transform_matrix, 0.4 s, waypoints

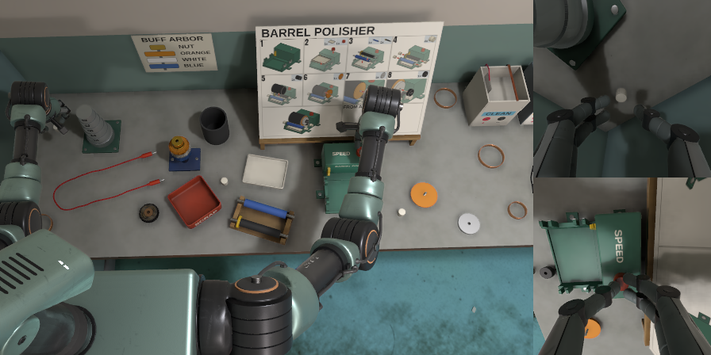R 534 -506 101, 1 0 -100, 100 0 1, 3, tips 0 -11 146, 12 9 148, -12 9 147. L 655 341 54, 22 22 -95, -71 70 0, 31, tips 0 25 146, 12 -24 147, -12 -24 147. Base. Camera 2 -253 1256, 37 0 -93, -2 -100 -1
right matrix: -0.004 1.000 0.009 0.534 1.000 0.004 -0.004 -0.506 -0.004 0.009 -1.000 0.101; gripper: 0.003; thumb: 0.000 -0.011 0.146; index: 0.012 0.009 0.148; middle: -0.012 0.009 0.147
left matrix: -0.669 -0.710 0.218 0.655 -0.676 0.704 0.217 0.341 -0.307 -0.002 -0.952 0.054; gripper: 0.031; thumb: 0.000 0.025 0.146; index: 0.012 -0.024 0.147; middle: -0.012 -0.024 0.147
base: 0.000 0.000 0.000

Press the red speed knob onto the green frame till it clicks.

right matrix: -0.005 1.000 0.005 0.534 1.000 0.005 0.002 -0.505 0.002 0.005 -1.000 0.078; gripper: 0.000; thumb: 0.000 0.018 0.127; index: 0.012 -0.016 0.133; middle: -0.012 -0.015 0.133
left matrix: -0.670 -0.710 0.216 0.657 -0.676 0.704 0.217 0.340 -0.306 -0.001 -0.952 0.053; thumb: 0.000 0.024 0.146
